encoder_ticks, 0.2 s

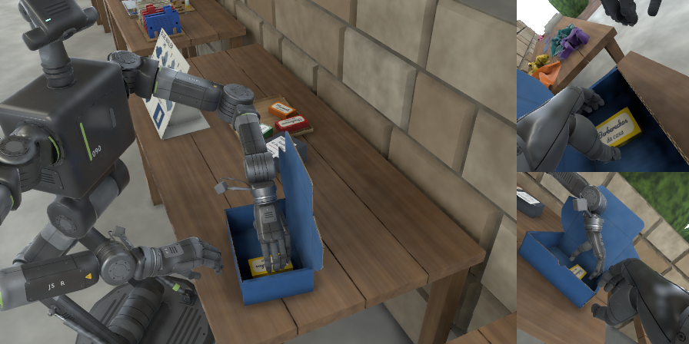R joints 72 79 -91 126 60 -14 16, 420 -200 151, 30 30 -91, 64 64 42, 31, tips 15 24 124, 21 70 125, 4 69 126, -12 70 121, -27 72 110. L joints 71 18 -81 82 68 -52 3, 517 -52 71, 0 0 -100, -51 86 0, 81, tips 15 2 124, 21 -95 125, 3 -95 125, -12 -95 121, -28 -96 107. Torso joints 294. Base. Camera 810 -832 973, -28 74 -61, 95 31 -6
2869,2948,1014,3482,2725,1885,2234,31,15,24,124,21,70,125,4,69,126,-12,70,121,-27,72,110,2855,2252,1125,2976,2818,1457,2085,81,15,2,124,21,-95,125,3,-95,125,-12,-95,121,-28,-96,107,294,0,0,2048

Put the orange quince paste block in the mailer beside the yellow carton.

2868,2948,1015,3483,2722,1884,2237,31,15,24,124,21,70,125,4,69,126,-12,70,121,-27,72,110,2886,2309,1148,3093,2769,1397,2226,82,14,2,124,21,-95,125,4,-95,125,-12,-95,121,-28,-96,107,294,0,0,2048
